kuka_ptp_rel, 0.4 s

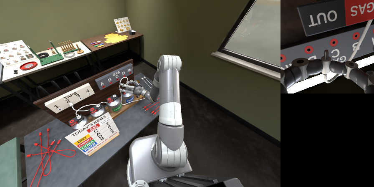R joints 14 53 6 120 -21 -109 -39, 669 136 1046, 69 71 14, -72 66 22, 10, tips 0 -19 158, 30 92 177, 0 13 160, -30 92 177. Torso joints 804. Base. Camera 15 142 1668, 62 -12 -77, -19 -98 0

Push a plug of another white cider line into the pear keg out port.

PTP_REL {A1 -1.95, A2 -0.12, A3 -2.21, A4 0.42, A5 0.36, A6 0.50, A7 -4.62}
GRIP(0.0)
SET_ring({ring_x 0.0, ring_y 0.9, ring_z -0.3})
